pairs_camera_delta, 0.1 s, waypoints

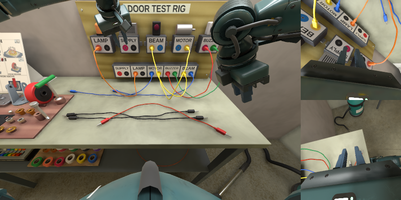R 273 -16 303, 58 62 53, -1 65 -76, 24. L -126 -256 451, 1 22 98, -90 42 -8, 24. Base. Head 0 40. Camera 334, 0 -77 -64

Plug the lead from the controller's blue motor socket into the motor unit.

R: position x=-1 y=+0 z=+0 | L: position x=-100 y=+13 z=-15 rotation rx=-1.8 ry=-15.8 rz=-8.6 | base forward=+0 left=+0 turn_left=+0.0 | head pan=-0.1 tilt=+0.0
